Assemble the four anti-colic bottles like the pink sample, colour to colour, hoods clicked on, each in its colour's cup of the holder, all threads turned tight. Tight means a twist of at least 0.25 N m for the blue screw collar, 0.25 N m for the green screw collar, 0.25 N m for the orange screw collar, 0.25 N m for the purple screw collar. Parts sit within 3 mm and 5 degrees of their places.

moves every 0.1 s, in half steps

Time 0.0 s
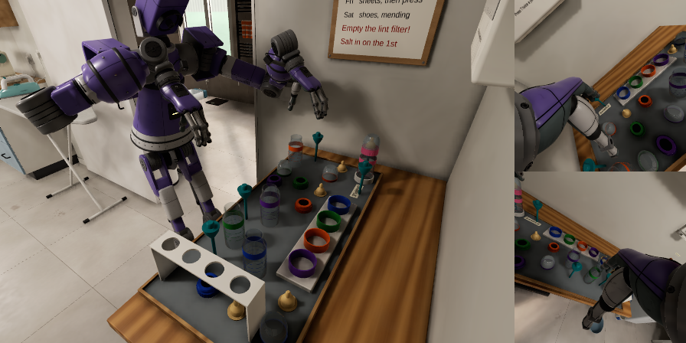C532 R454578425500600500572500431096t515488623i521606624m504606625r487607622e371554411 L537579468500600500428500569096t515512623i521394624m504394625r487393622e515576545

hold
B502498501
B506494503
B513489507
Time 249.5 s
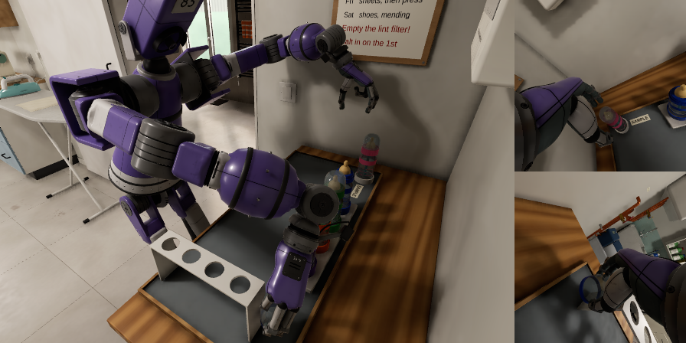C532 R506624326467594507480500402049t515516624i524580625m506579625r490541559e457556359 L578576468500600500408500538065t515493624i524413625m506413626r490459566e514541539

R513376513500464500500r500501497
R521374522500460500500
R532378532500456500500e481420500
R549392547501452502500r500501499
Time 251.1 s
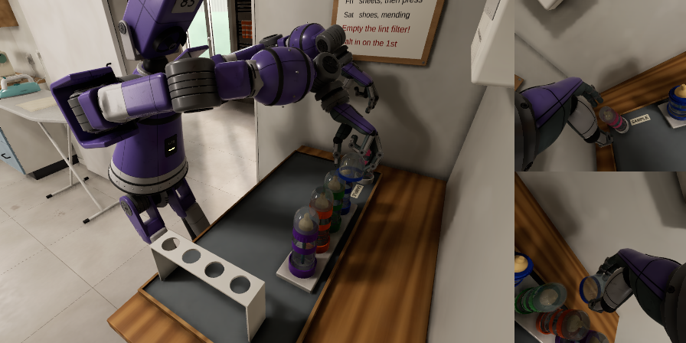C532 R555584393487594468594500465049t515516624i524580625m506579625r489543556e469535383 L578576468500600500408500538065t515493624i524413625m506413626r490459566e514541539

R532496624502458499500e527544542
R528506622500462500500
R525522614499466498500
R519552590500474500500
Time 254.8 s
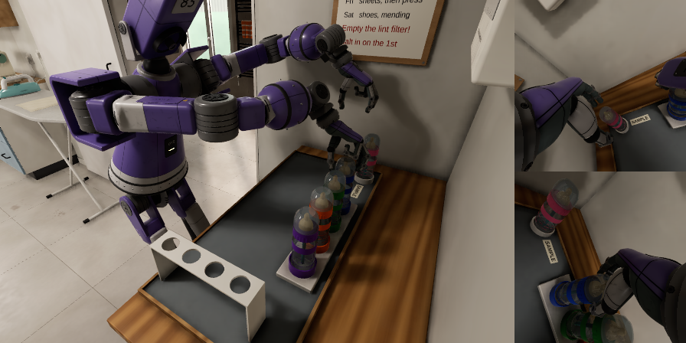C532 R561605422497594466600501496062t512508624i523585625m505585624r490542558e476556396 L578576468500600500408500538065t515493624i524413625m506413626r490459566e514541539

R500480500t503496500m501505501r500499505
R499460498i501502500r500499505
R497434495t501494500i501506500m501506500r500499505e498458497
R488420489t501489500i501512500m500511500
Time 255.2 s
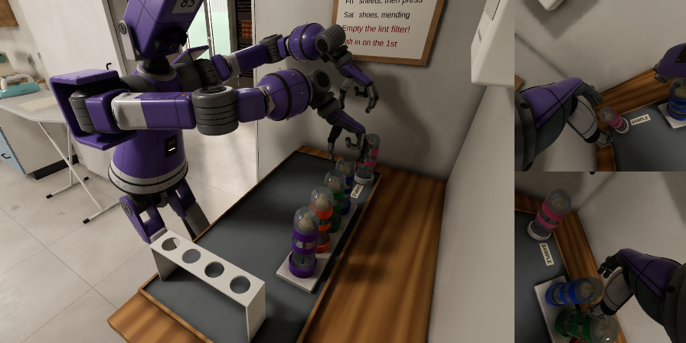C532 R561595421497594466600501496073t515503624i524591625m506590625r490541565e476551395 L578576468500600500408500538065t515493624i524413625m506413626r490459566e514541539

R466418462504500500500i500510500m500511500
R442438435509502499500t500493500
R424454411512502500500
R418472408512500500500e435488380
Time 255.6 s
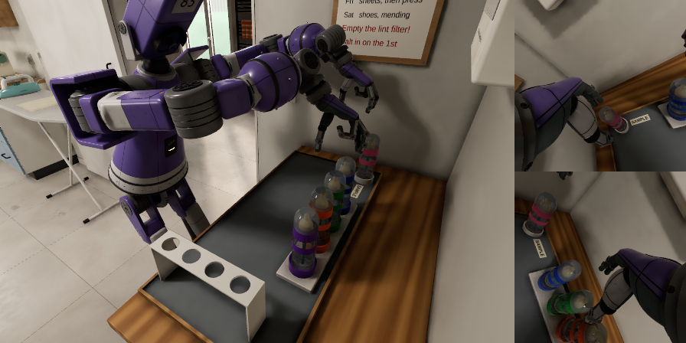C532 R549583407498596472600500495090t515494624i524599625m506599625r490541566e469544378 L578576467500600500408500538065t515493624i524413625m506413626r490459566e514541539

R414482406513500501500e423496383
R414488406513500501500e415504393
R413494404514500500500e406512401
R411494402514500500500
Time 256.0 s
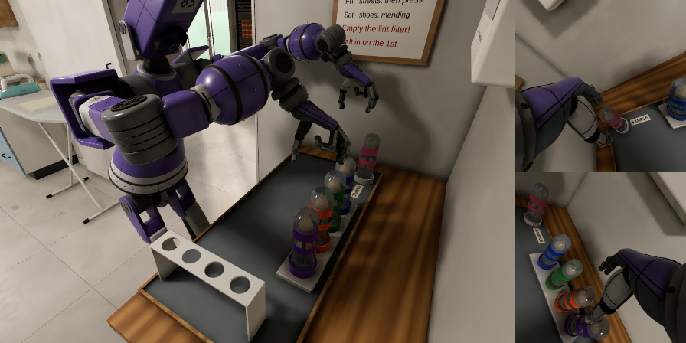C532 R531580389499598480600500496090t515494624i524599625m506599625r490541566e451545355 L578576468500600499408500538065t515493624i524413625m506413626r490459566e514541539

R411494402514500500500
R415496405515500502500
R415494405514502500500
R414494406513502501500e387510456
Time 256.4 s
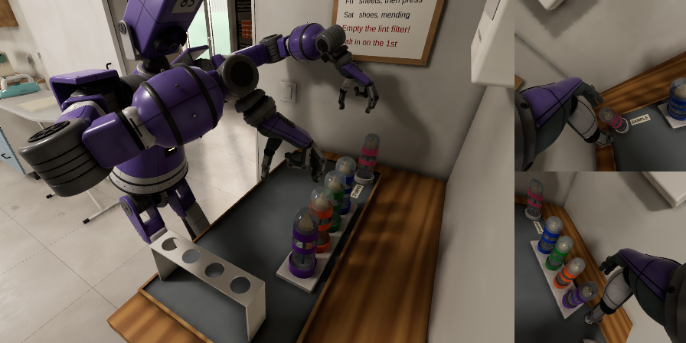C532 R513579369500600490600500495090t515494624i524599625m506599625r490541566e428549340 L578576468500600500408500538065t515493624i524413625m506413626r490459566e514541539

R415494407512500500500e386508466
R415492407512500500500e388510477
R425494415510500501500e406514487
R434492426507500500500e423506495
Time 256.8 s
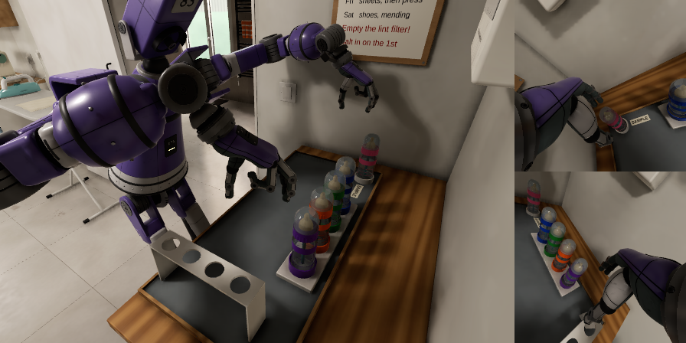C532 R496577351500600498600499495090t515494624i524599625m506599625r490541566e405551335 L577576468500600499408500538065t515493624i524413625m506413626r490459566e514541539

R447500439506500501500e437506498
R461494458
R480498480
R493500493501500502500
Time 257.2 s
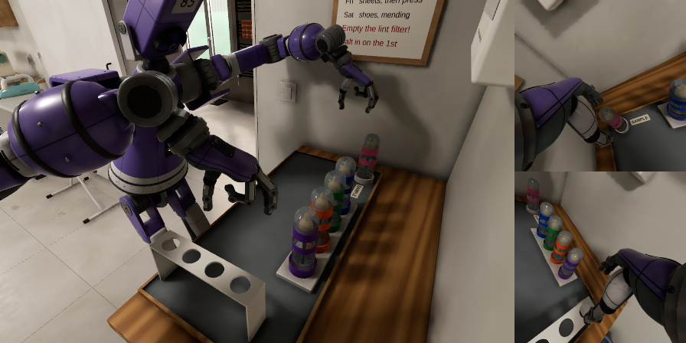C532 R489576344500600500600500496090t515494624i524599625m506599625r490541566e395552335 L577576468500600500408500538065t515493624i524413625m506413626r490459566e514541539

hold
hold
hold
hold
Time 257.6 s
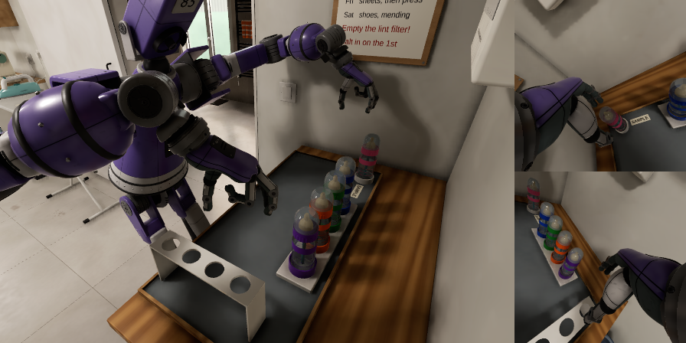C532 R490576344500600500600500496090t515494624i524599625m506599625r490541566e395552335 L578576468500600500408500538065t515493624i524413625m506413626r490459566e514541539

hold
hold
hold
hold
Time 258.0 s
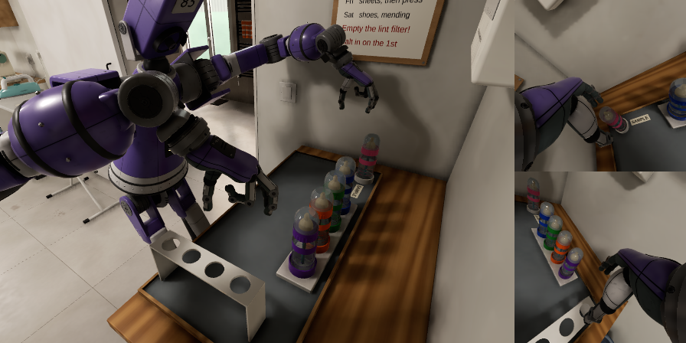C532 R490577344500600500600500495090t515494624i524599625m506599625r490541566e395552335 L578576468500600500408500538065t515493624i524413625m506413626r490459566e514541539

done
